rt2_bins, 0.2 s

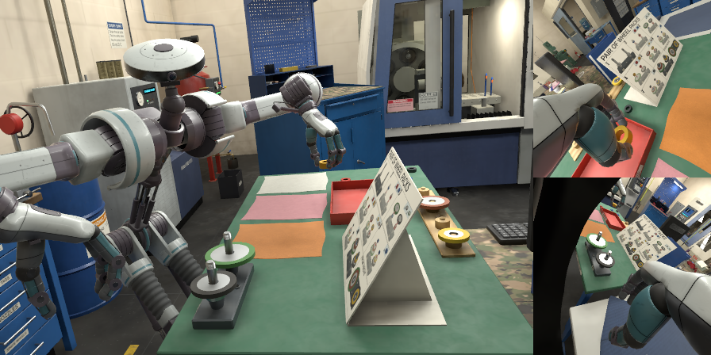R 583 -656 227, 0 -1 -100, 32 95 -1, 58, tips 21 18 154, 30 97 155, 6 97 155. L 539 240 193, 0 0 -100, -98 19 0, 31, tips 22 -31 153, 30 -82 155, 6 -82 155. Base. Camera 1184 -946 546, -57 77 -28, 82 57 -11

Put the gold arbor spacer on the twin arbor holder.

0 128 128 128 128 128 128 129 128 128 128 128 128 128 128 128 128 126 98 131 127 128 121 219 128 128 128 128 128 128 128 128 128 128 128 128
